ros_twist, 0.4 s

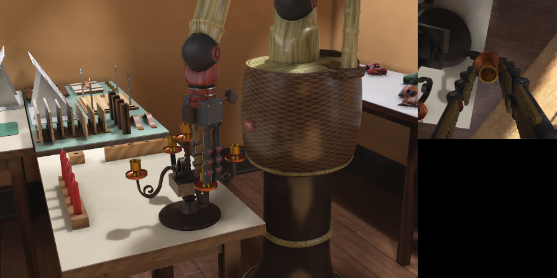R 516 333 943, 0 0 -100, -17 98 0, 39. Base. Camera 958 1289 1378, -41 -86 -32, -90 44 -3

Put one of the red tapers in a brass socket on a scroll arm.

twist: {linear: {x: 0.006, y: -0.006, z: 0.067}, angular: {x: 0.00, y: 0.00, z: 0.00}}
gripper: {position: 0.039}
cmd_vel: {linear: {x: 0.000, y: 0.000}, angular: {z: 0.000}}
